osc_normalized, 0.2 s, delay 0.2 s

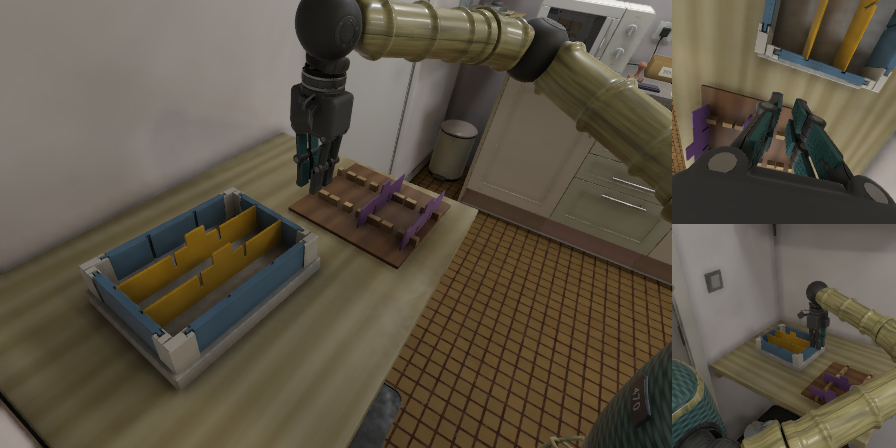R 713 -72 142, 2 0 -100, 100 -7 2, 16. Camera 427 373 471, 36 -69 -63, -84 -53 10

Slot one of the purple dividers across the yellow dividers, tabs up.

[-0.128, -0.276, -0.013, 0.000, 0.007, 0.013, 0.71]
